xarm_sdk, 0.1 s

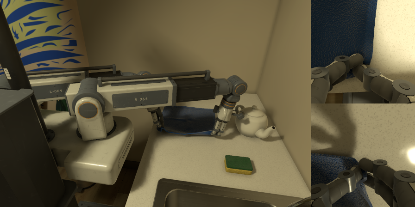R 261 -639 45, -1 21 -98, -100 1 1, 0, tips 0 -7 146, 12 3 146, -12 5 148. L 264 -376 48, -17 -31 -94, -98 0 18, 0, tips 0 -4 141, 12 -8 148, -12 -29 147. Camera -500 -517 622, 85 17 -50, 19 -98 -2
right.set_servo_cartesian([260.6, -638.6, 45.2, 179.6, 11.9, -90.5])
right.set_gripper_position(0)
right.move_thumb(0.0, -7.5, 146.0)
right.move_index(11.5, 2.7, 146.5)
right.move_middle(-11.5, 5.0, 147.6)
left.set_servo_cartesian([263.9, -375.8, 48.0, 169.2, -17.7, -86.9])
left.set_gripper_position(0)
left.move_thumb(0.0, -4.3, 140.7)
left.move_index(11.5, -8.2, 148.0)
left.move_middle(-11.5, -29.3, 146.5)

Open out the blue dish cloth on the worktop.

right.set_servo_cartesian([260.5, -638.6, 45.8, 179.5, 11.9, -90.5])
right.move_thumb(0.0, 14.5, 133.0)
right.move_index(11.5, -11.3, 138.5)
right.move_middle(-11.5, -13.0, 137.6)
left.set_servo_cartesian([263.8, -376.1, 48.0, 169.2, -17.7, -87.0])
left.set_gripper_position(37)
left.move_thumb(0.0, 19.7, 145.7)
left.move_index(11.5, -20.2, 146.0)
left.move_middle(-11.5, -19.3, 146.5)
